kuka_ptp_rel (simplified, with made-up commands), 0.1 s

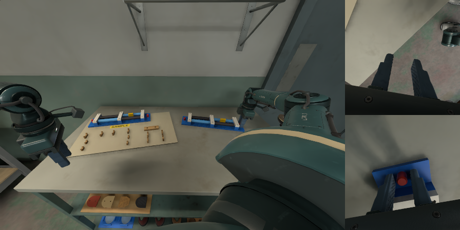R joints 67 90 -89 46 -74 75 95, 255 -759 826, 0 1 -100, -63 78 1, 26. L joints 120 15 -120 86 -59 73 139, 486 58 971, 0 1 -100, -99 16 0, 30. Torso joints 341. Base. Head -40 34. Camera 97 -57 1287, 63 -53 -56, -65 -76 0

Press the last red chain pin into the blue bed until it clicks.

R: PTP_REL {A1 0.17, A2 0.10, A3 0.23, A4 0.06, A5 -0.29, A6 0.29, A7 0.05}
